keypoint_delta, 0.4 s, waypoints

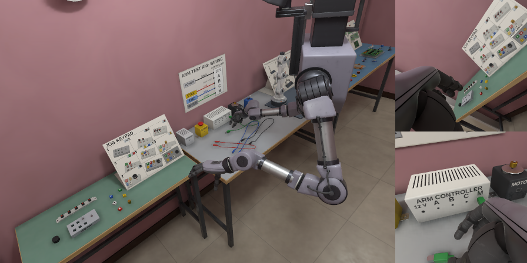R 124 1015 1475, -56 80 -24, -16 18 97, 15, tips 15 26 124, 22 68 125, 5 44 74, -11 40 66, -27 37 60. L -69 803 761, -49 86 -14, 79 37 -50, 96, tips 15 12 123, 26 -105 124, 5 -106 125, -16 -106 122, -40 -102 103. Base. Camera 1067, -7 58 81, 99 12 0

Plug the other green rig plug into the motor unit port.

R472532491506500494502499494t500500500i500500500m500500500r500500500l500500500 L500500500 B500500500
